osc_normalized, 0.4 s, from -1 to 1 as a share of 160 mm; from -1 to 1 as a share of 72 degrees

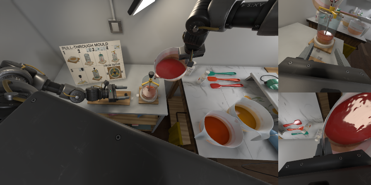R 639 -72 292, 38 -16 -91, -29 92 -28, 4. L 412 232 114, 55 -77 -31, -81 -58 0, 70. Base. Head 21 59. Camera 115 24 701, 48 19 -86, 36 -93 0

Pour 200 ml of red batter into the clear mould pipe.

[-0.003, 0.005, 0.011, -0.007, -0.007, -0.001, 1.00, 0.000, 0.000, 0.000, 0.000, 0.000, 0.000, -0.27, 0.000, 0.000, 0.000, 0.000, 0.000]
